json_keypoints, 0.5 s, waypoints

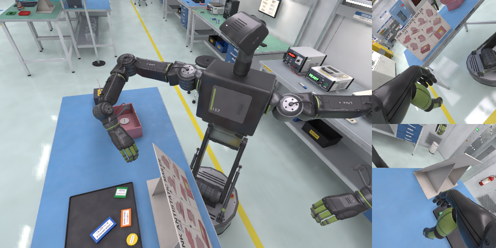R 357 -351 128, -1 0 -100, 22 98 0, 72, tips 15 4 124, 21 90 126, 4 90 125, -12 91 122, -28 92 108. L 262 464 160, 1 0 -100, -48 88 -1, 40, tips 15 -19 125, 21 -74 125, 4 -75 125, -12 -75 121, -28 -77 109. Base. Camera 787 94 855, -68 -28 -67, -44 90 8
{"right": {"points": [358.8, -351.6, 247.6, 347.5, -396.1, 127.7, 367.4, -306.5, 127.6], "thumb": [14.7, 3.6, 124.1], "index": [20.9, 90.4, 125.6], "middle": [3.8, 90.3, 125.0], "ring": [-12.1, 90.9, 121.8], "little": [-27.6, 92.4, 108.1]}, "left": {"points": [260.3, 464.3, 280.0, 247.6, 490.8, 159.8, 276.5, 437.7, 160.2], "thumb": [15.1, -19.0, 124.6], "index": [21.1, -74.3, 125.1], "middle": [4.2, -74.7, 125.3], "ring": [-12.4, -75.1, 121.5], "little": [-27.6, -76.9, 109.1]}, "base": [0.0, 0.0, 0.000]}

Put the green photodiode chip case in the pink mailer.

{"right": {"points": [477.5, -318.6, 225.7, 493.3, -361.3, 105.5, 460.5, -275.4, 105.9], "thumb": [14.6, 2.8, 124.2], "index": [20.9, 90.7, 125.6], "middle": [3.8, 90.1, 125.0], "ring": [-12.0, 90.6, 121.8], "little": [-27.1, 92.6, 108.2]}, "left": {"points": [260.7, 464.6, 279.7, 248.1, 490.9, 159.4, 276.9, 438.0, 159.9], "thumb": [15.4, -19.3, 124.9], "index": [21.3, -73.5, 125.6], "ring": [-12.4, -74.9, 121.5], "little": [-27.1, -77.3, 109.1]}, "base": [0.0, 0.1, 0.000]}
